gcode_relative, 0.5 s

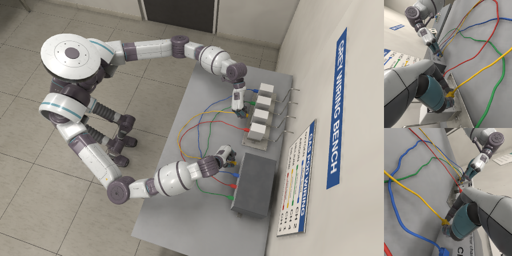R 984 -146 63, 57 2 -82, 1 100 3, 3, tips 21 41 153, 24 73 155, 9 55 79. L 986 141 86, 53 -3 -85, 0 100 -3, 4, tips 22 -39 153, 24 -73 155, 9 -55 80. Base. Camera 927 -596 1321, -15 41 -90, 96 29 -2

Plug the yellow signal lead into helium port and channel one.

T1 G91 G1 X10.5 Y-0.9 Z0.2 A1.8 B-0.3 C-1.2 S0.0
T2 G91 G1 X8.8 Y-1.0 Z-0.1 A0.0 B0.0 C0.5 S0.0
